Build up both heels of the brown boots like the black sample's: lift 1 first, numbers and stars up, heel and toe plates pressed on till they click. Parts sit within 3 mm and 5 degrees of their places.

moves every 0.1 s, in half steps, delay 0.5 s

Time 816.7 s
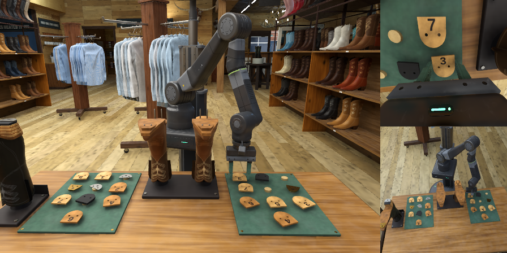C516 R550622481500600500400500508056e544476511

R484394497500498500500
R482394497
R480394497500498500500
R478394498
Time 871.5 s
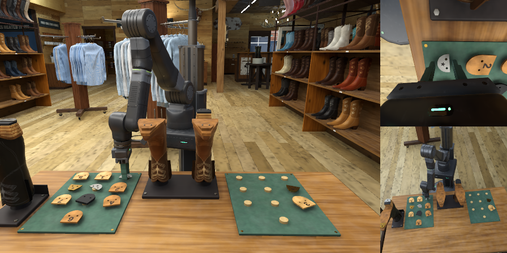C516 R434623487500600500508500400043e456474497

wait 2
R500494502
R500474502
R502450500
R508420499
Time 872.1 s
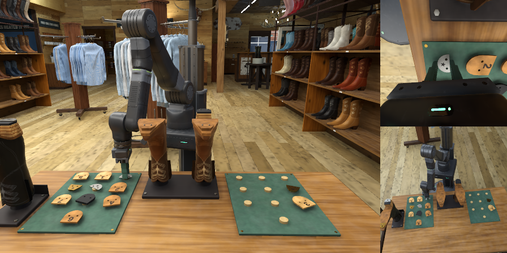C516 R434622487500600500508500400030e456474497

R514400499
R520390499
R524390498500502500500
R524392498
R526392498502502500500
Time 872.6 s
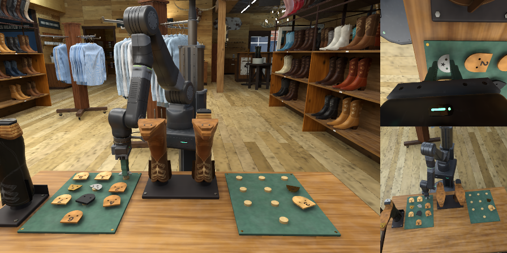C516 R434617487500600500508500400030e458470501

R526392496502504500500
R526392496500504500500
R528392496500504500500
R534394498500504498500
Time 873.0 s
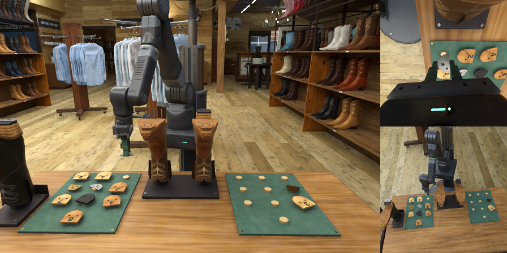C516 R438595486500600500507500400029e468455518

R544398497500504498500
R558406496500504500500
R576426495502504500500
R592446493500504498500
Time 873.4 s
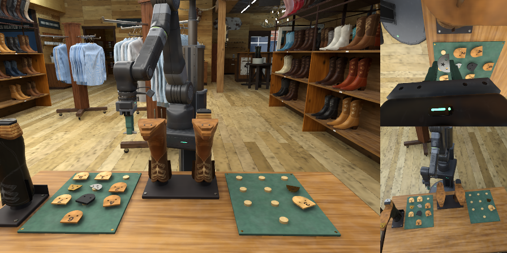C516 R443572485499600500505500400029e478445538

R602468493500504498500
R610484494
R612500494500502498500
R612510494500502498500
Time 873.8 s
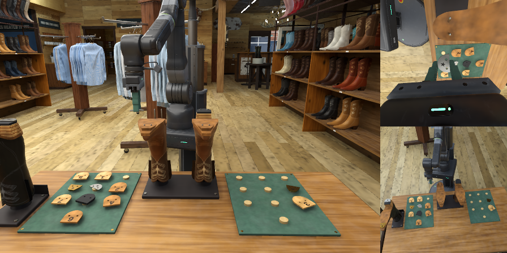C516 R453550484499600500502500400029e485441555

R612514494
R612516494
R604516496
R590516497
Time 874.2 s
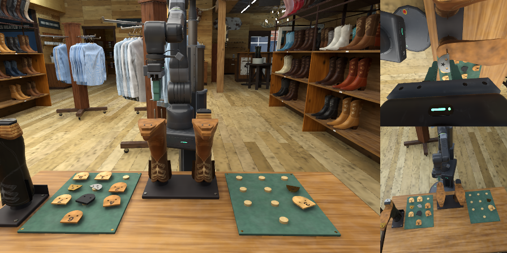C516 R474542483499600500499500400030e488440564

R570514497
R548512497
R524506498
R508502499
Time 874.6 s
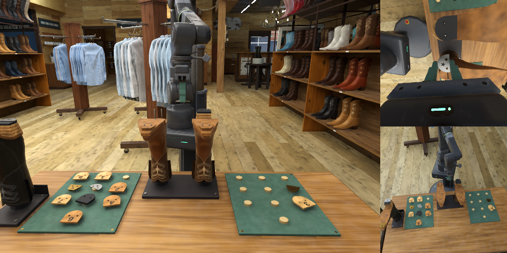C516 R497544482499600500498500400030e490440562

hold
hold
hold
hold
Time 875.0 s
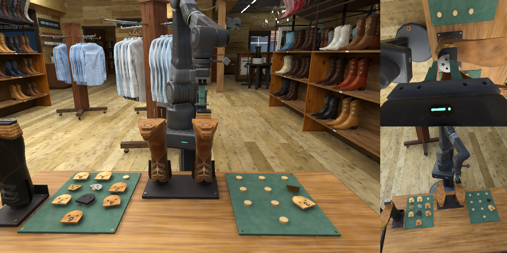C516 R513546481500600500498500400030e493440558

R498500500
hold
R498500500
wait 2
R498510502
R498518502
R500520500
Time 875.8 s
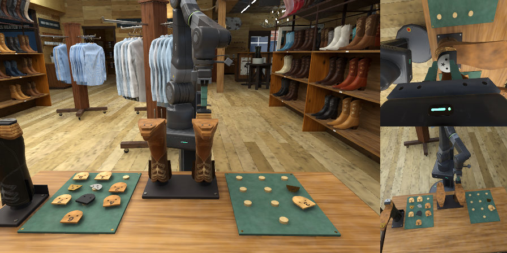C516 R514547481500600500498500400030e494440558

R500514500
R500508502
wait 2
R498504502500500500510
hold
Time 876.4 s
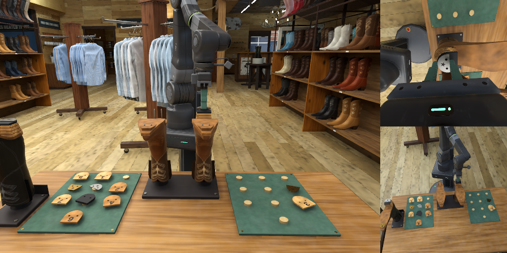C516 R514550481500600500498500400030e495441556

hold
hold
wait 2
R500494500
R500482500
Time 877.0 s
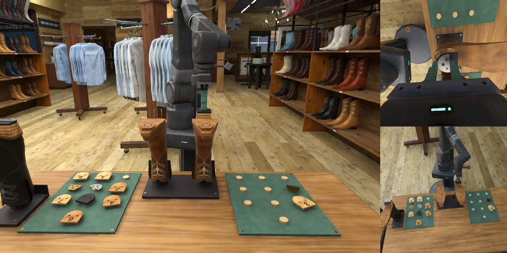C516 R514550481500600499498499400030e495441556

R498480500500500500460
hold
hold
hold
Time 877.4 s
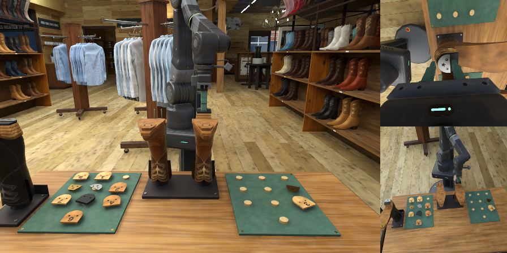C516 R514551481500600500498500400040e495441556

R500498500
hold
hold
hold
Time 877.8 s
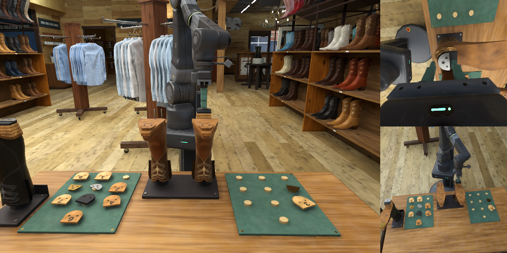C516 R514548481500600500498500400040e494440557

R498506500
R498518496
R498526494
R498528498
R498532496
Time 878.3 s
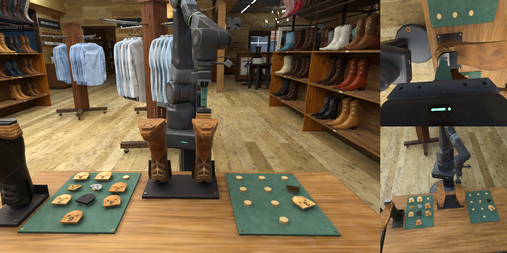C516 R514548481500600500498500400000e494440557

hold
hold
R500508496
R502488496502502500540
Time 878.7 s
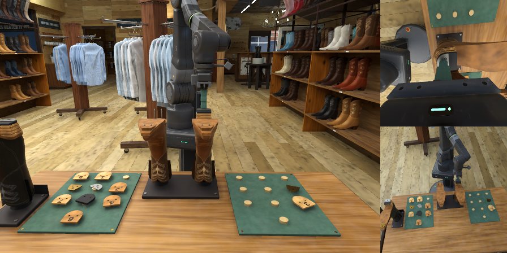C516 R514550481500600500498500400000e495441556

R515476491500510500540
R529474488500518500540
R541492483500526500540
R549508480500532500537
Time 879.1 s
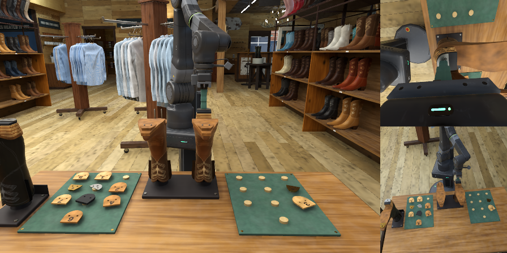C516 R514550481500600500498500400000e495441555

R553520480500536498500
R555528484498536498500
R553532486500536500500
R551534490500536500500
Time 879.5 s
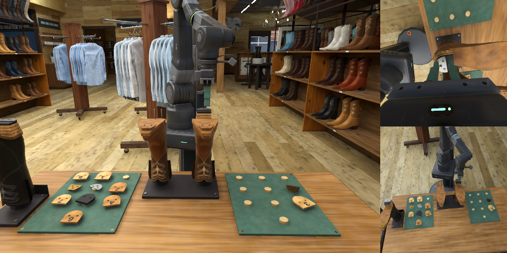C516 R518546478500600500489500401034e495441555

R549540490500536498500
R550542492500534498500
R550544492500534498500
R550546492500536498500
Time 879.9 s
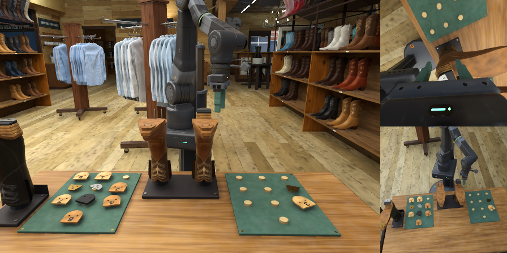C516 R530551474500600500463500407060e501443548

R548548493500536498500
R548548493500536500500
R550548492500536500500
R550550494500534498500
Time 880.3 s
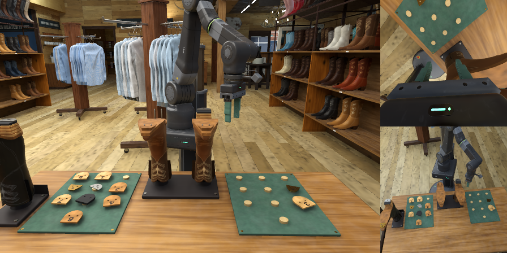C516 R541560472500600500440501420060e509446541

R548550495500534498500
R548548493500536498500
R548548493500536498500
R548550493500536500500
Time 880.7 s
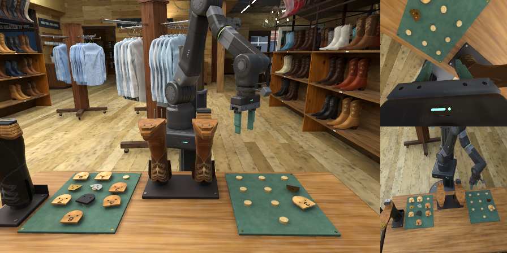C516 R552570470500600501421501439060e518450533

R550550494500534500500
R550550494500534498500
R548548493500536498500
R548550493500536500500
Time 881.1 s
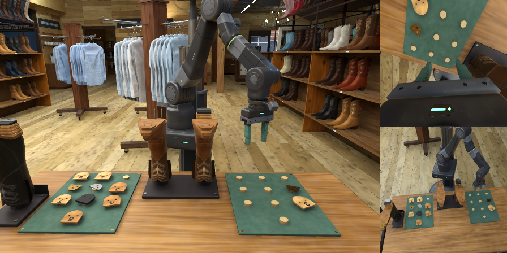C516 R562581468501600501408501462060e528457527

R550550492500534500500
R550550494500534498500
R548548495500536498500
R548548493500536498500
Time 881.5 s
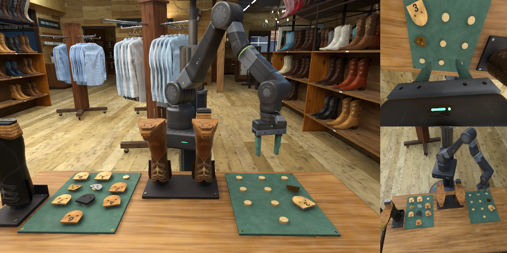C516 R573592467501600501401501487060e538465521

R550550492500534498500
R548548495500532500500
R540540495500522500500
R530530496500510498500
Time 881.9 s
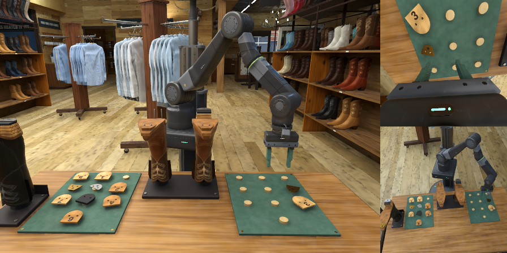C516 R584603465501600501401501514060e547475517

R516516499
hold
hold
hold
